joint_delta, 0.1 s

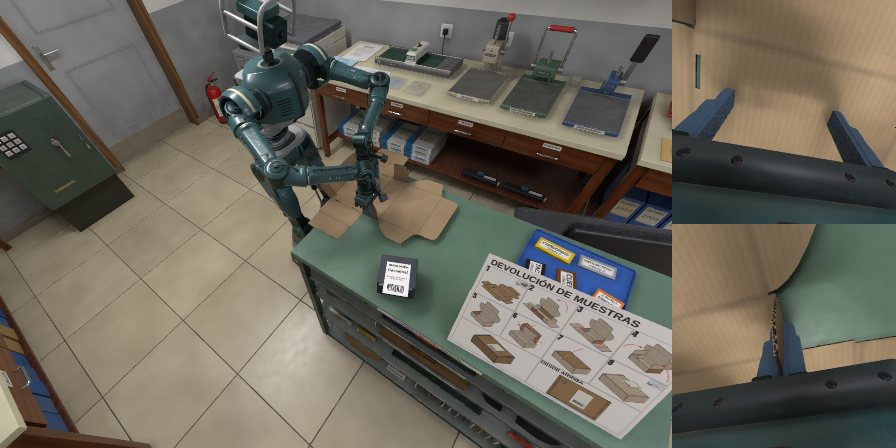R joints 71 23 -81 68 71 -82 44, 572 -142 877, 7 0 -100, 0 -100 0, 2. L joints 81 14 -102 88 71 -72 78, 478 7 870, 18 -1 -98, -1 -100 1, 105. Torso joints 433. Base. Camera 1018 -816 1786, -44 47 -76, 80 59 -10

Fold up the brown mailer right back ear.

R500498500497500501499516 L493495488489495515500500 B500500500
